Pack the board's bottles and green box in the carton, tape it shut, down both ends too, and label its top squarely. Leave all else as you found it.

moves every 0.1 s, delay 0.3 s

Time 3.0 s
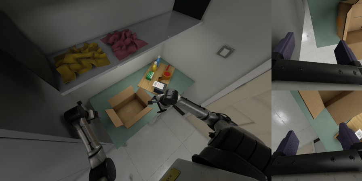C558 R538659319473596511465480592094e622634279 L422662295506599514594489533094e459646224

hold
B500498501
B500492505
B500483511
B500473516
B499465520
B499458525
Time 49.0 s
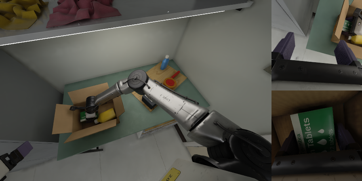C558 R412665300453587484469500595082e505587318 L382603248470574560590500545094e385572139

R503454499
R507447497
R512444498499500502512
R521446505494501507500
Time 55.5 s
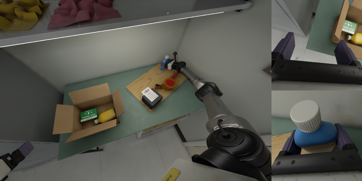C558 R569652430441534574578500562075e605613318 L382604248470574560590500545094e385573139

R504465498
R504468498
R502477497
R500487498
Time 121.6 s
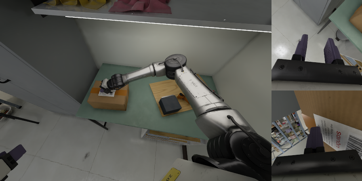C558 R437636340424564507564577494000e550581340 L382604248470574560590500544040e385568139

R557477494500500499535e557484498
R558477494e557483494
R556477495e558483491
R552481494e555489488
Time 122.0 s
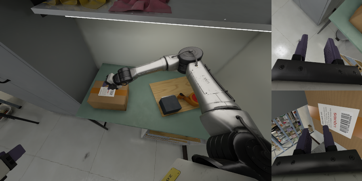C558 R452622338424564508564577494034e567573341 L382603248470574560590500544040e385568139

R540483495e543491487 Le499499500
R526488497e530494490
R513495499e515498495
Re505498498 Le500500500
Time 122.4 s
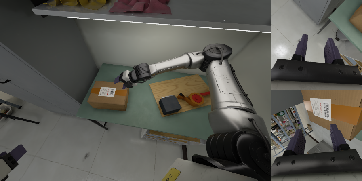C558 R476613336424564508564576494060e591567338 L382604248470574560590500544040e385568139

hold
hold
hold
hold
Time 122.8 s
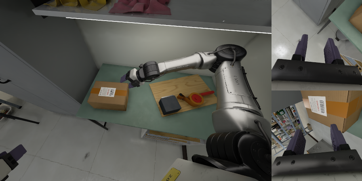C558 R483610335424564508564576494060e598565335 L382604248470574560590500544040e385568139

hold
hold
hold
hold
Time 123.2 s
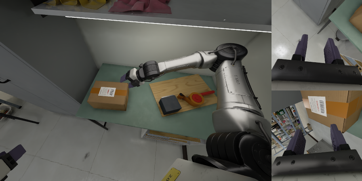C558 R483610335424565507564576494060e598565335 L382603248470574560590500544040e385568139

hold
hold
hold
hold
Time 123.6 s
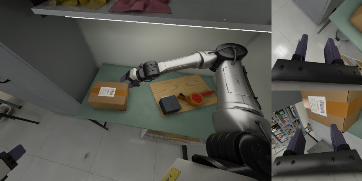C558 R483610335424565507564576494060e598565335 L382603248470574560590500544040e385568139

hold
hold
hold
hold
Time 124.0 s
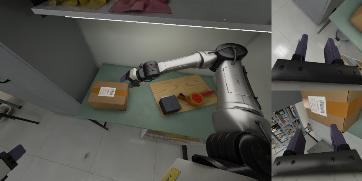C558 R483610335424565507564576494060e598565335 L382603248470574560590500544040e385568139

done
